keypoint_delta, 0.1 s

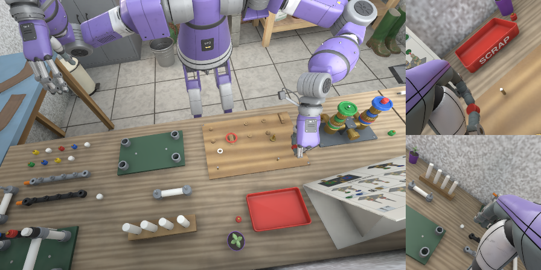R -425 346 442, 0 100 0, 14 0 -99, 96, tips 15 -12 123, 21 106 124, 4 106 125, -13 107 122. L 260 620 311, 0 100 0, 5 0 100, 5, tips 18 -32 107, 18 -59 108, 6 -45 62, -10 -43 55. Base. Camera 663, -8 85 52, 100 9 0

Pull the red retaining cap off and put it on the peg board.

R500500500 L485524492500500495500500504t501496498i501507496m500500500r500500500 B500500500
